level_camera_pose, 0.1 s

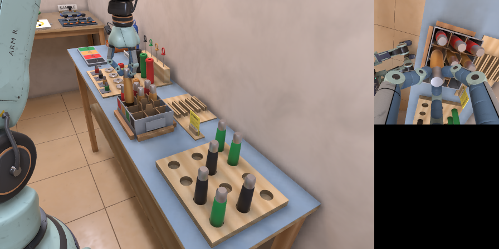R -183 345 795, -1 100 1, 96 1 27, 18, tips 0 -17 146, 15 9 146, -14 8 146. Base. Camera 518, 3 57 82, 100 -5 0
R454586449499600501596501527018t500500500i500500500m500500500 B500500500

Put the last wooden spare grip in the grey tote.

R454597449498600501596502527004t500517492i478486485m522488486
